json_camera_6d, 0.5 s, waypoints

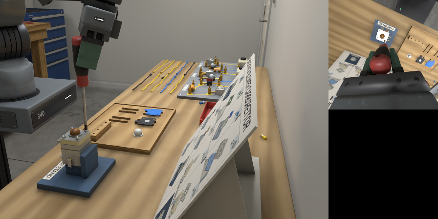R -157 -100 637, -29 92 26, -29 -34 89, 32. Base. Camera 1221, 1 -93 -36
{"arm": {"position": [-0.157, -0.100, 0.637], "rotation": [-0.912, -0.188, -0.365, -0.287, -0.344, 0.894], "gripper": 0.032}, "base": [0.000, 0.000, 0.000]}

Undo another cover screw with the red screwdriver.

{"arm": {"position": [-0.159, -0.100, 0.641], "rotation": [-0.792, -0.090, -0.604, -0.556, -0.301, 0.774], "gripper": 0.000}, "base": [0.000, 0.000, -0.001]}
